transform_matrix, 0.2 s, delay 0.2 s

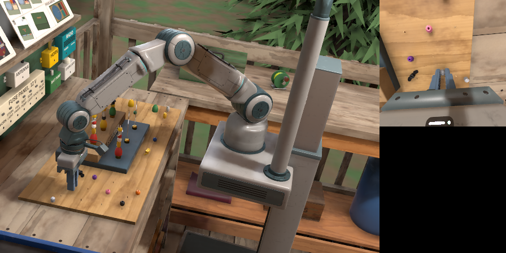R 492 461 34, 0 0 -100, -9 100 0, 11. Base. Camera 0 1448 865, 16 -86 -48, -96 -25 14
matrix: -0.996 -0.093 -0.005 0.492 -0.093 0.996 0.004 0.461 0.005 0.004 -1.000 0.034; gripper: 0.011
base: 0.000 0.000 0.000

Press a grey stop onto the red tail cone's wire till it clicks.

matrix: -0.996 -0.093 -0.005 0.473 -0.093 0.996 0.004 0.403 0.005 0.004 -1.000 0.097; gripper: 0.000
